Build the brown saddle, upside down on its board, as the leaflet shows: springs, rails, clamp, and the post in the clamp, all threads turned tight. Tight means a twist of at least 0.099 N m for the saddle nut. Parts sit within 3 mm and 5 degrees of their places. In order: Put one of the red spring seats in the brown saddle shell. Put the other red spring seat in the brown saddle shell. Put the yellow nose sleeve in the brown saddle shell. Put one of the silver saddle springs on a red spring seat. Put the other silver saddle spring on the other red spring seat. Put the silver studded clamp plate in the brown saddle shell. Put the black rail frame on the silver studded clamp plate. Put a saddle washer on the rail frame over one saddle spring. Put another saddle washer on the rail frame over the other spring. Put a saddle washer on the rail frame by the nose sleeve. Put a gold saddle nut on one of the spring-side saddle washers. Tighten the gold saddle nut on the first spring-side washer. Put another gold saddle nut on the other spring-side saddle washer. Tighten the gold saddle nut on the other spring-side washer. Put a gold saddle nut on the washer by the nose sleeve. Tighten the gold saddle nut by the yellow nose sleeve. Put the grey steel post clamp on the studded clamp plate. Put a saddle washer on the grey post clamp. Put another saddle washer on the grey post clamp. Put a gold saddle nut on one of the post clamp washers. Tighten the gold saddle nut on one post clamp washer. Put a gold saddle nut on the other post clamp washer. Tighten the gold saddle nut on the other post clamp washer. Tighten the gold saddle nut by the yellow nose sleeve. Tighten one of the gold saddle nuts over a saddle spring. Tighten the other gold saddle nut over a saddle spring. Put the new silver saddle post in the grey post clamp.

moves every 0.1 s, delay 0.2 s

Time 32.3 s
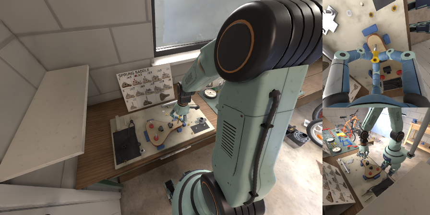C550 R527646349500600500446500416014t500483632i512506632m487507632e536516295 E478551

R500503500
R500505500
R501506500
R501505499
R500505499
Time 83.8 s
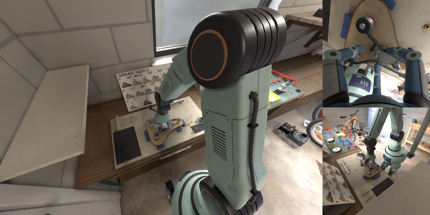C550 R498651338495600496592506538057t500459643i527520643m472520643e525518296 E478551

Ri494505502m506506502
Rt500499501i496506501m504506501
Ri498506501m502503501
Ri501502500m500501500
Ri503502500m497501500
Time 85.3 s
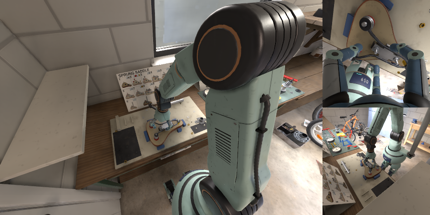C550 R499645338495600497592506538072t500456646i538522647m463522647e527516293 E478551

hold
hold
Rt500502501i500499500m500499500
Rt500517503i497499503m502498503
Rt500537503i492497507m509494506
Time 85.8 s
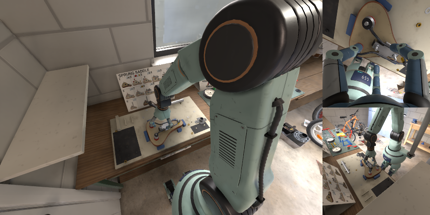C550 R499642338495600496592506538072t500456646i538522647m463522647e528515290 E478551

Rt500556494i480492508m519488508
Rt500559482i478492506m520488506
Rt500543481i483493502
Rt500522487i491496500
Rt500505496i493496499m502498499
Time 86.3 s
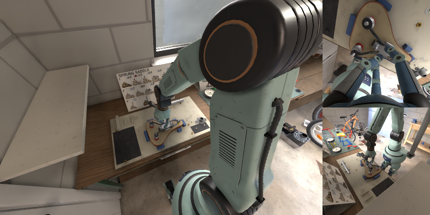C550 R499642338495600496592506538032t500519640i522517656m477513656e528515290 E478551

Rt500498501i494495495m508495494
Rt500486509i494494481m505498483
Rt500478512i498495463m502500464
Rt500471514i506500462m494504462
Rt500480509i508504473m492505470
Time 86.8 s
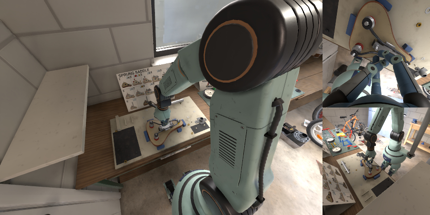C550 R499642338495600496592506538018t500527635i508508650m490505650e528515290 E478551

Rt500486507i503504482
Rt500493502i503503493m497503497
Ri502501497m499501498
R499498500t500497501
R496494500500499501500t500499500m500500498
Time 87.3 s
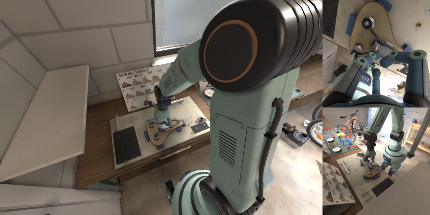C550 R499642338495600496592506538010t500502646i516509609m484509610e528515290 E478551

R489493499501498501500
R477499499503497502500
R466507499504496502500
R457511499505495503500
R452512498506494504500
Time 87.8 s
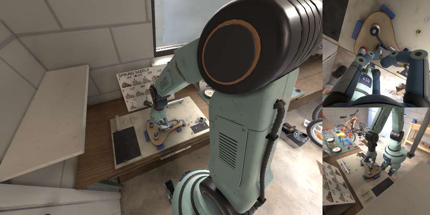C550 R491641338493600499591507541009t500500647i516509609m484510608e527514289 E478551

R449512497506494504500
R448513498506494504500
R450513498506494504500
R450513498507494504500
R450512498507494504500
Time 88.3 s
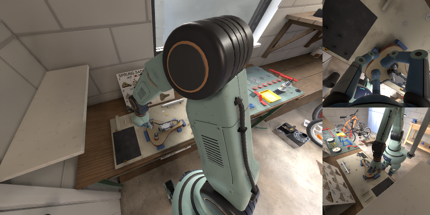C550 R467647337488599507586506550009t500500647i516509609m484510608e515520292 E478551

R450513497507494504500
R450513498507494504500
R451513498506494504500
R455512498506494503500
R463511499506495502500
